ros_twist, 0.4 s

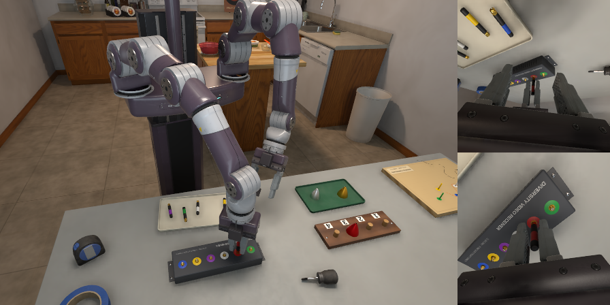R 585 -58 63, 1 1 -100, 71 71 1, 19. L 476 77 123, 32 -45 -83, 85 53 4, 64. Camera 955 -296 672, -72 39 -57, 45 89 3

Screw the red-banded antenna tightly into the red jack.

right_twist: {linear: {x: 0.000, y: 0.001, z: 0.000}, angular: {x: -0.02, y: -0.02, z: 2.08}}
right_gripper: {position: 0.019}
left_twist: {linear: {x: 0.000, y: 0.000, z: 0.000}, angular: {x: 0.00, y: 0.00, z: 0.00}}
left_gripper: {position: 0.064}
